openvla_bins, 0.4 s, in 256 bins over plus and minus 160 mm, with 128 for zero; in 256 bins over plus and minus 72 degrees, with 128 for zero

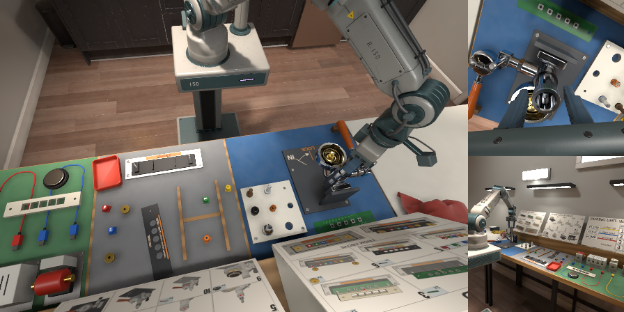R 320 17 602, -6 50 86, -74 56 -37, 47. Base. Camera 707, 6 -50 -87

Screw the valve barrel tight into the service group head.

128 128 128 133 88 59 109 128 128 128
